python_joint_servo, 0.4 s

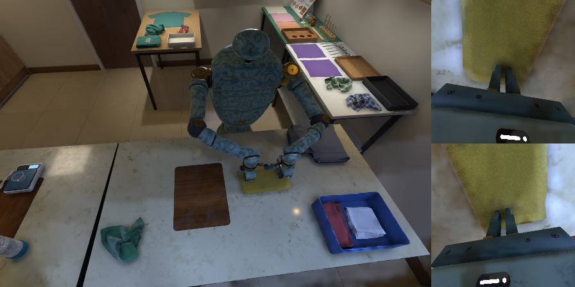R joints 93 12 -103 78 109 -88 4, 531 -32 19, 1 0 -100, 100 1 1, 11. L joints 70 31 -69 91 99 -113 2, 531 158 20, 1 0 -100, -100 0 -1, 11. Torso joints 241. Base. Camera 1018 -240 981, -61 5 -79, 9 100 -1
right.servo_j([1.617, 0.206, -1.796, 1.369, 1.896, -1.529, 0.066])
right.gripper.move(0.011)
left.servo_j([1.220, 0.536, -1.209, 1.585, 1.737, -1.975, 0.028])
left.gripper.move(0.011)
torso.move(0.241)
base.move(0.000, 0.000, 0.000)

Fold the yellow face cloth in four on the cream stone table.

right.servo_j([1.641, 0.210, -1.785, 1.371, 1.927, -1.553, 0.066])
right.gripper.move(0.019)
left.servo_j([1.257, 0.534, -1.213, 1.579, 1.788, -2.011, 0.047])
left.gripper.move(0.019)
